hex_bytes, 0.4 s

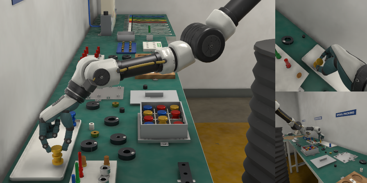R -217 491 907, 3 98 -20, -97 -3 -25, 14, tips 15 26 124, 15 66 125, 7 44 71, -9 40 63, -21 39 57. Base. Camera 551, 0 35 94, 100 0 0

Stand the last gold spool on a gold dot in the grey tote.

87A76A4DD8078057DAFEC8028108088077F47FE8018017DC7F58007D37FC8027E4800800800
